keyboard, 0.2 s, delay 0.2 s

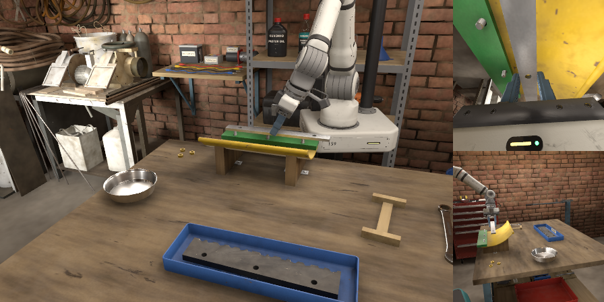R 132 392 973, -39 91 17, -38 1 -92, 30. Base. Camera 529, -2 43 90, 100 4 0

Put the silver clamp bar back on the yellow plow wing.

> a3 w14 x16
